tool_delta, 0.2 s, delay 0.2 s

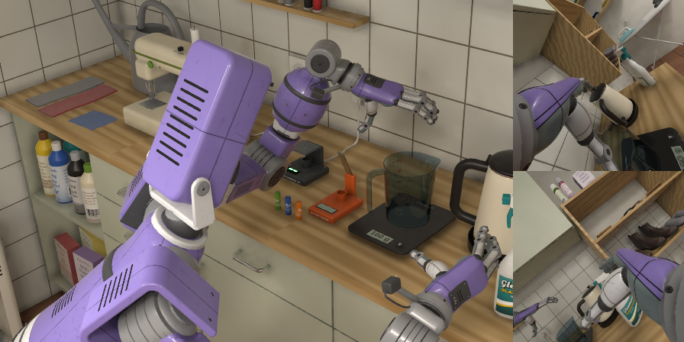R 276 772 1108, 2 6 100, 95 -30 0, 96, tips 15 -12 123, 21 106 124, 4 106 125, -13 107 122. L 260 786 1569, 38 92 4, -82 32 47, 96, tips 15 36 106, 21 -129 107, 4 -130 108, -13 -131 104. Camera 1060, -3 48 87, 100 6 0

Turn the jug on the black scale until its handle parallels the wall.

R500500500 L497503532492494568500t500500501
